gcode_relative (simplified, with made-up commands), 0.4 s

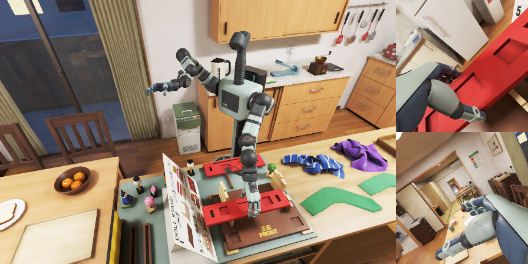R 586 -136 459, 87 49 -8, 49 -87 8, 81, tips 13 -10 103, 18 89 104, 3 90 105, -11 90 102. L 620 503 177, 9 -5 -99, -51 -86 0, 75, tips 13 3 104, 18 -84 105, 3 -85 105, -10 -85 102. Base. Camera 1069 725 942, -52 -59 -62, -73 68 -3

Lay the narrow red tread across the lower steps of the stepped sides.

T1 G91 G1 X0.6 Y0.1 Z-0.3
T2 G91 G1 X-12.4 Y4.5 Z-1.3 A0.0 B0.0 C0.0 S59.8
